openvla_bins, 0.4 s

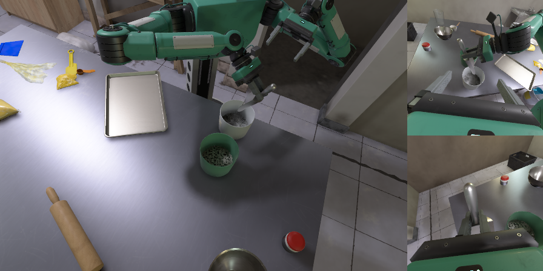R 207 -144 840, 55 80 21, -67 58 -46, 17. L 288 -315 863, -62 78 7, -74 -61 28, 110. Camera 1786, 8 -55 -83

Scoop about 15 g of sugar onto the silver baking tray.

122 145 160 118 136 120 0 128 128 128 128 128 128 255
